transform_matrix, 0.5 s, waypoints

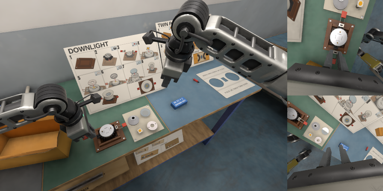R 475 -31 1022, 28 11 -95, 95 -16 26, 26. L 332 223 868, 13 -13 -98, -84 -54 -4, 15. Base. Head 6 46. Camera 120 9 1305, 69 7 -72, 11 -99 0
right matrix: 0.127 0.952 0.278 0.475 0.981 -0.162 0.108 -0.031 0.148 0.259 -0.954 1.022; gripper: 0.026
left matrix: 0.524 -0.843 0.126 0.332 -0.833 -0.537 -0.130 0.223 0.177 -0.037 -0.983 0.868; gripper: 0.015
base: 0.000 0.000 0.000
head: 0.106 0.802

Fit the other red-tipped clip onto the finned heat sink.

left matrix: 0.517 -0.847 0.122 0.333 -0.837 -0.530 -0.139 0.222 0.182 -0.030 -0.983 0.861; gripper: 0.000
head: 0.105 0.802
